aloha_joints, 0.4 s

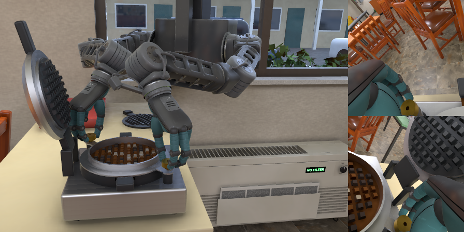R joints 86 5 -81 61 48 -81 70, 695 14 968, 1 0 -100, 97 -23 0, 23, tips 15 27 125, 24 65 125, 6 65 125, -10 40 64. L joints 77 13 -51 45 17 -101 81, 740 271 973, 0 0 -100, -40 -92 0, 21, tips 15 -28 124, 24 -65 126, 6 -64 125, -10 -42 56. Torso joints 281. Base. Camera 1285 556 1261, -85 -43 -29, -45 89 2
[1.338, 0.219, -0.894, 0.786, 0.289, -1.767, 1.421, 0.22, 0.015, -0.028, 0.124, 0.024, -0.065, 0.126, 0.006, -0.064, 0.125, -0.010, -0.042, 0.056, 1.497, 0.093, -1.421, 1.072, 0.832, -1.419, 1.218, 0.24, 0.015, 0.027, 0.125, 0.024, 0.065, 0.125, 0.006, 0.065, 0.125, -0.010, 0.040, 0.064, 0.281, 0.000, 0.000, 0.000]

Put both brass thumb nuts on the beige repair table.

[1.338, 0.221, -0.894, 0.787, 0.288, -1.767, 1.419, 0.07, 0.019, -0.051, 0.117, 0.022, -0.053, 0.122, 0.006, -0.055, 0.122, -0.010, -0.043, 0.056, 1.473, 0.225, -1.372, 1.136, 1.085, -1.126, 0.546, 0.08, 0.017, 0.051, 0.116, 0.022, 0.053, 0.121, 0.006, 0.054, 0.121, -0.010, 0.040, 0.060, 0.281, 0.000, 0.000, 0.000]
